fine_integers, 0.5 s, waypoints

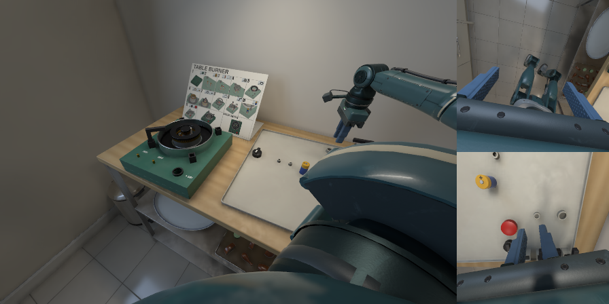R 216 -686 982, 1 0 -100, 57 -82 0, 22. L 309 251 1210, 0 0 -100, 34 -94 0, 110. Base. Head -41 40. Camera 94 -56 1334, 58 -50 -64, -65 -76 0
21615,-68605,98154,-29946,-9463,-165,2245,30943,25106,121019,-30920,-5424,-64,11000,0,0,0,-7134,6971

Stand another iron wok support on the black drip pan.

13586,-78652,96675,-30754,-6349,-149,2245,30934,25102,121021,-30920,-5424,-67,11000,-5,-12,2,-7132,6970
